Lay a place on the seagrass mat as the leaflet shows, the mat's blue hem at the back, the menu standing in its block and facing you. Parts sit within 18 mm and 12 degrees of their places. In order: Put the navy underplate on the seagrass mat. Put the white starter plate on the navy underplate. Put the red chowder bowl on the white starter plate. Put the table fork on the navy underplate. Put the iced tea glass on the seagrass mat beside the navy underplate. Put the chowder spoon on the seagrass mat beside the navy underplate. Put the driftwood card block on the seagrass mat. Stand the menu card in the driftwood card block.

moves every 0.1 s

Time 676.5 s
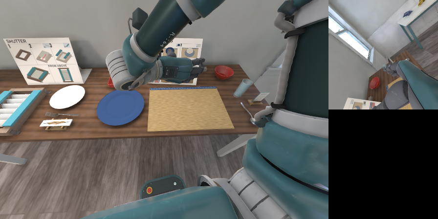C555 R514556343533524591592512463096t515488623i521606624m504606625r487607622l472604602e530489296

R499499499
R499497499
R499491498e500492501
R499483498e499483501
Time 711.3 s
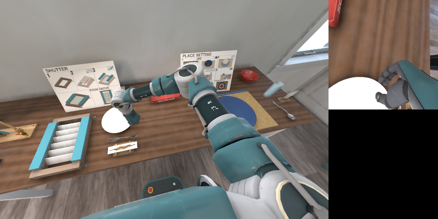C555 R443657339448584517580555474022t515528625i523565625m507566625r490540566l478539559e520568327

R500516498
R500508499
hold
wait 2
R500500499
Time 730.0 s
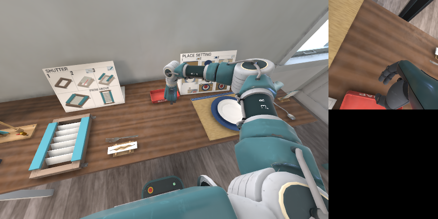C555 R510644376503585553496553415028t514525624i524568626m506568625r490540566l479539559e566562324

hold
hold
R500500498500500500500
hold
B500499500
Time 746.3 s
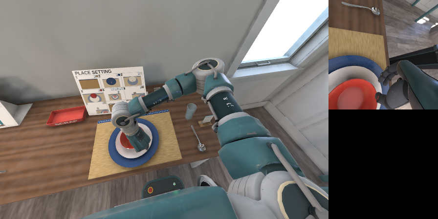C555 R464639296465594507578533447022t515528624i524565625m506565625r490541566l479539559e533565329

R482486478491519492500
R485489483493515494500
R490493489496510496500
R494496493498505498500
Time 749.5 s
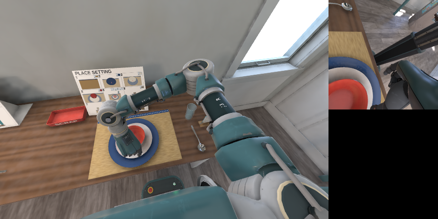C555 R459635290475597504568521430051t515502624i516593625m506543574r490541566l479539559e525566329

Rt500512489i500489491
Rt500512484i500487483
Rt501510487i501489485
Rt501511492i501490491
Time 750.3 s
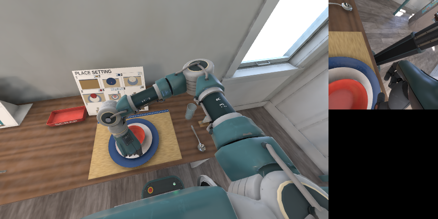C555 R459635290475597504568521430018t517523606i517569607m506543574r490541566l479539559e525566329

B501508500
Rt500503500 B501515500
Rt500502500 B502521500
Rt501504499i501495499m500500499r500500499l500500499 B502526500
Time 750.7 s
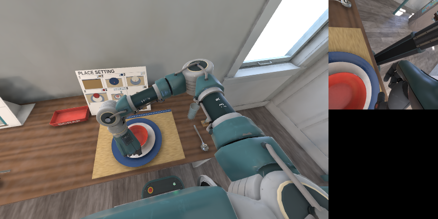C555 R459635290475597504568521430015t517525606i517567607m506543574r490541566l479539559e524566328

Rt501502500i500500501m500501500r500499500l501500500 B503531499
Rt500503499i500497499 B504536499
Rt500501500i500502500m500500501r500500501l500500501 B504541499
B504545500
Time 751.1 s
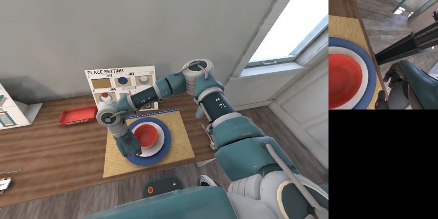C555 R459635290475597504568521430011t517528606i518565607m506544574r490540566l479539559e524566329

Ri500502501 B504550500
B505554500
B506558499
B506561499
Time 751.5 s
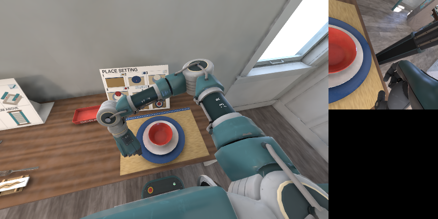C555 R459635290475597504569521430012t517528606i518566608m506543575r490540566l478539560e528566329

B506564499
B506567499
B507569499
B507571499
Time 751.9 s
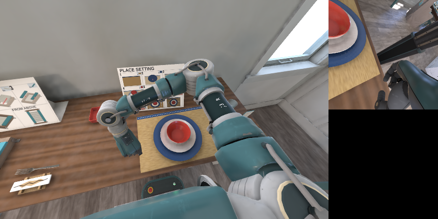C555 R459635290475597504568521430012t517528606i518566608m506543575r490540566l478539560e525566329

B507573500
B507574499
B507575499
B507575499
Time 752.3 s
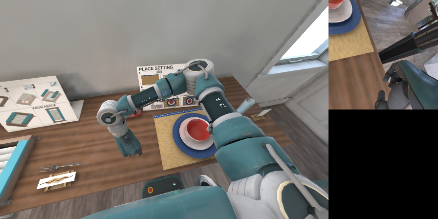C555 R459635290475597504568521430012t517528606i518566608m506543575r490540566l478539560e529566329

B507575499
B507574499
B507573499
B507572499
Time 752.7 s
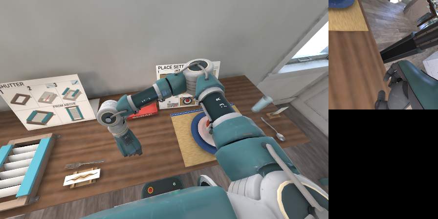C555 R459635290475597504568521430012t517528606i518566608m506543575r490540566l478539560e529566329

B507570499
B506568499
B506565500
B505563500
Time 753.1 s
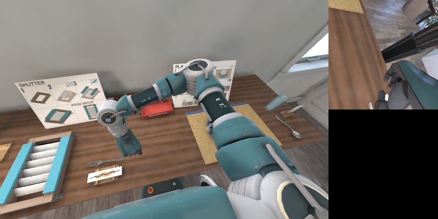C555 R459635290475597504568521430012t517528606i518566608m506543575r490540566l478539560e529566329

B505559499
B505555499
B505551499
B505547500
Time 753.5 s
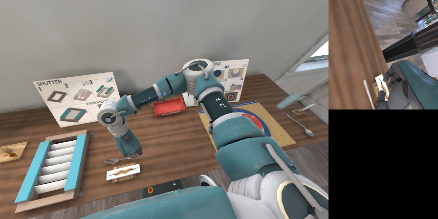C555 R459635290475597504569521430012t517528606i518566608m506543575r490540566l478539560e528566329

B504542499
B504537500
R501499499 B503532500
B502527500
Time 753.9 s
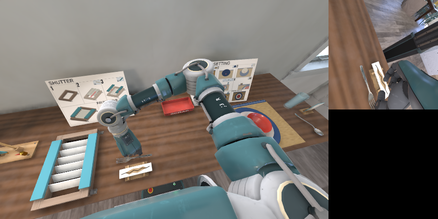C555 R459635290475597504569521430012t517528606i518566608m506543575r490540566l478539560e527566329

B502522499
B502517499
B501511500
hold
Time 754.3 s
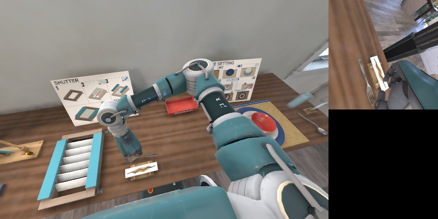C555 R459635290475597504569521430012t517528606i518566608m506543575r490540566l478539560e526565329

hold
hold
hold
hold
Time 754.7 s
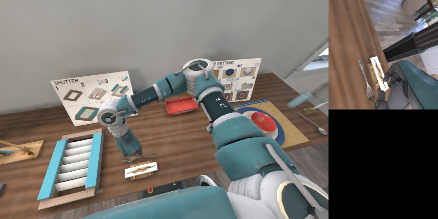C555 R459635290475597504568521430012t517528606i518566608m506543575r490540566l478539560e525565329

hold
R500506497498504497500
R500512496495509494500
R500520494491515491500
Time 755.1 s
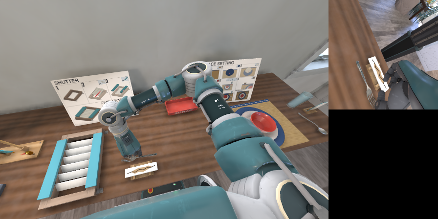C555 R459638289480598502564514424012t517528606i518566608m506543575r490540566l478539560e525568328

R500525493489519489500
R499528492487522487500
R497528492487523487500
R495530493487522487500
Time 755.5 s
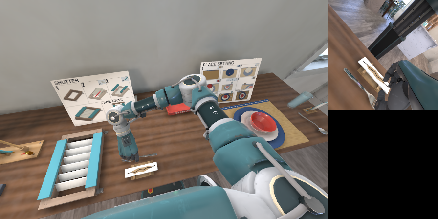C555 R460648286495599489542493409012t517528606i518566608m506543575r490540566l478539560e524578326

R494532494488520488500
R494533496491515491500
R496532498495509495500
R498525498499504498500
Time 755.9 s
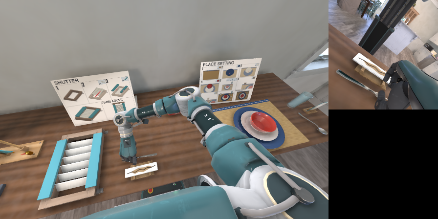C555 R458662284505597476519475405012t517528606i518566608m506543575r490540566l478539560e522590322

R499516499
R499507499
R500503499500500500500
R500500499
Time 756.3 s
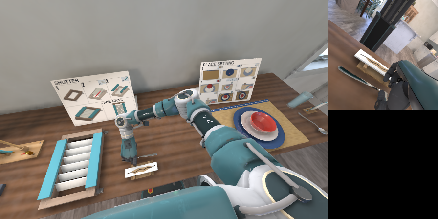C555 R458665284505597476518476405012t517528606i518566608m506543575r490540566l478539560e521592321

hold
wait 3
R500502499
R500505499
R500506499
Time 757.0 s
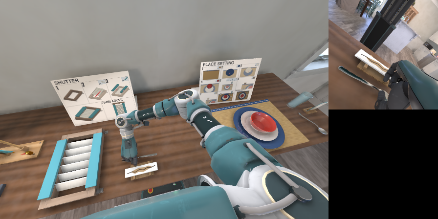C555 R458666284505597476518476405012t517528606i518566608m506543575r490540566l478539560e521592321

R499506499500500501500
R499506499
R500506499
R500506499
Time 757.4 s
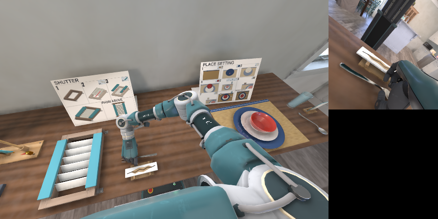C555 R458668284504597476518476405012t517528606i518566608m506543575r490540566l478539560e521594320

R500505499
R499505499
R499504499
R500504499
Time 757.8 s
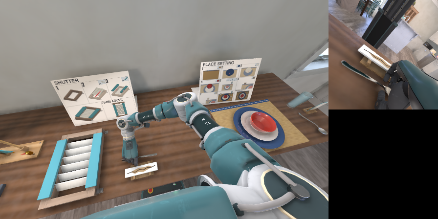C555 R458671284504597476518476405012t517528606i518566608m506543575r490540566l478539560e520595319

R500503499
R500504499
R500500499t500499501
hold
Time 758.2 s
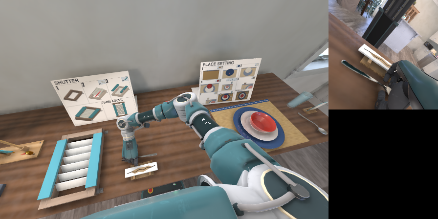C555 R458671284504597477518476405012t517528606i518566608m506543575r490540566l478539560e520595319

hold
R500500499
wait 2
R500501499t500505500i500495500
R500502499
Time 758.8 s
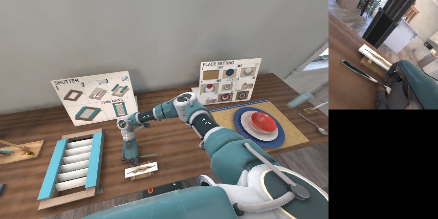C555 R458671284504597476518476405010t517529607i518564608m506543575r490540566l478539560e520595319

Ri500495500
R500503498i501494500
Rt501503500
Ri501494500
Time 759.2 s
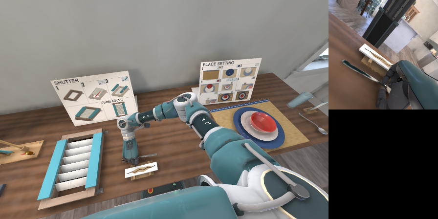C555 R458671285504597477518476405004t517532607i519558608m506543574r490540566l478539560e520595319

R500502498t501504500i501494500
Rt500504499i500494499
Rt500504499
Rt500499499i500499499
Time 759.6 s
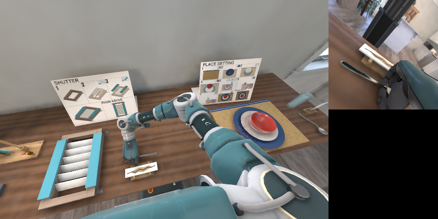C555 R458671285504597477518476405000t517535607i519553608m506543574r490540566l478539560e520595319

Rt501501498i501497498m500500499r500500499l501500499
Rt501503498i501495497m500500497r500500497l501500497
hold
Rt501504499m500500497r500500497l501500497
